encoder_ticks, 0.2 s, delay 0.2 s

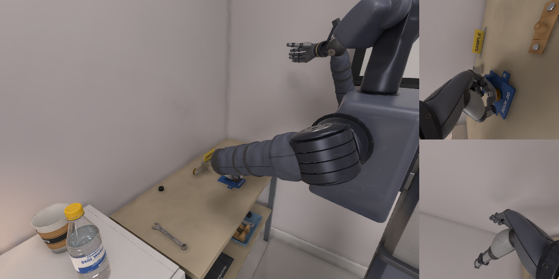R joints 57 61 2 128 38 -96 138, 495 -406 612, 95 30 6, 31 -91 -26, 96, tips 15 -12 123, 21 106 124, 4 106 125, -13 107 122, -28 104 102. L joints 64 -3 -100 81 20 -100 70, 510 -36 29, 11 54 -84, -99 15 -3, 3, tips 17 -33 107, 18 -60 108, 7 -43 74, -10 -40 66, -21 -39 60. Torso joints 698. Base. Camera -45 624 603, 68 -62 -39, -67 -74 -1
2692,2742,2071,3505,2475,960,3620,96,15,-12,123,21,106,124,4,106,125,-13,107,122,-28,104,102,2772,2016,906,2968,2281,906,2844,3,17,-33,107,18,-60,108,7,-43,74,-10,-40,66,-21,-39,60,698,0,0,2048

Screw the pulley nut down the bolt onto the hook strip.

2695,2741,2069,3506,2475,958,3620,96,15,-12,123,21,106,124,4,106,125,-13,107,122,-28,104,102,2773,2054,901,3025,2248,954,2792,1,17,-35,105,18,-56,107,7,-43,71,-10,-40,63,-20,-39,57,698,0,0,2048
